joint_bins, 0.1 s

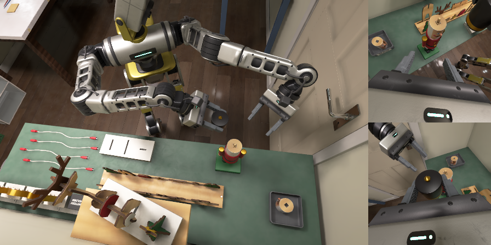R joints 107 3 -86 73 89 -43 18, 531 195 310, 43 73 -53, 86 -51 0, 56. L joints 119 2 116 56 90 104 68, 568 334 255, 27 -61 -75, -92 -40 0, 72. Torso joints 326. Base. Camera 791 57 941, -42 3 -91, 28 96 -10

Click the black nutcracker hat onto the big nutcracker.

122 115 136 98 137 127 100 97 128 128 128 128 128 128 129 167 128 128 128 128
